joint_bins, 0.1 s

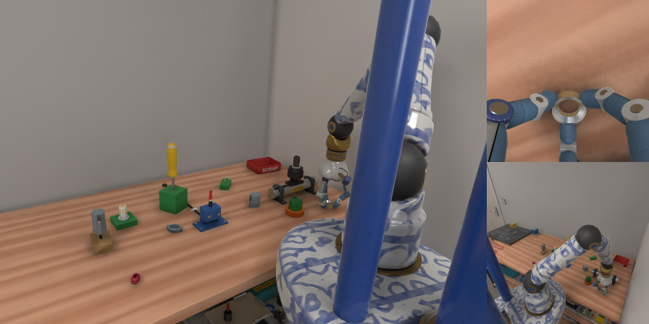R joints 48 41 32 115 -38 33 -40, 447 -156 20, 2 0 -100, 65 76 1, 28, tips 0 -21 147, 20 11 146, -20 12 147. Torso joints 581. Base. Camera -394 461 506, 88 -33 -34, -34 -94 4

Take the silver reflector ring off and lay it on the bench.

128 128 128 128 128 128 128 24 128 128 128 128 128 128 128 128 128 128 128 128 128
